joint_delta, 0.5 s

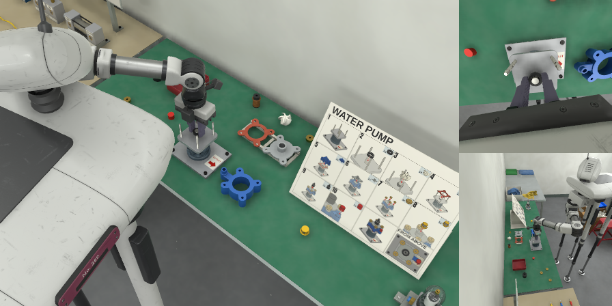R joints -66 99 97 127 87 80 125, 622 19 112, 0 0 -100, -11 -99 0, 24. Torso joints 668. Base. Camera -206 -543 1250, 55 30 -78, 47 -88 -1

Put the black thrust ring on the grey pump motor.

R503491519500519490497494 B500500500
